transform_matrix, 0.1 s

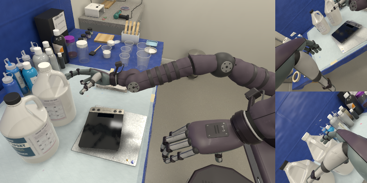R 971 -72 238, 65 75 -6, 75 -66 -5, 114, tips 15 -25 137, 23 109 141, 7 109 141, -9 32 70, -22 31 63. L 521 182 309, 0 0 -100, -100 0 0, 114, tips 15 24 137, 21 -109 141, 4 -109 141, -13 -110 136, -28 -111 118. Camera 657 428 713, 8 -74 -67, -98 -17 8
right matrix: 0.082 0.752 0.654 0.971 0.014 -0.657 0.754 -0.072 0.997 -0.053 -0.064 0.238; gripper: 0.114; thumb: 0.015 -0.025 0.137; index: 0.023 0.109 0.141; middle: 0.007 0.109 0.141; ring: -0.009 0.032 0.070; little: -0.022 0.031 0.063
left matrix: 0.000 -1.000 -0.001 0.521 -1.000 0.000 0.000 0.182 0.000 0.001 -1.000 0.309; gripper: 0.114; thumb: 0.015 0.024 0.137; index: 0.021 -0.109 0.141; middle: 0.004 -0.109 0.141; ring: -0.013 -0.110 0.136; little: -0.028 -0.111 0.118

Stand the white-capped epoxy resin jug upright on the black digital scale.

right matrix: 0.083 0.752 0.654 0.987 0.014 -0.657 0.754 -0.063 0.996 -0.054 -0.065 0.237; thumb: 0.015 -0.025 0.138; index: 0.024 0.109 0.140; ring: -0.009 0.032 0.071; little: -0.023 0.031 0.063
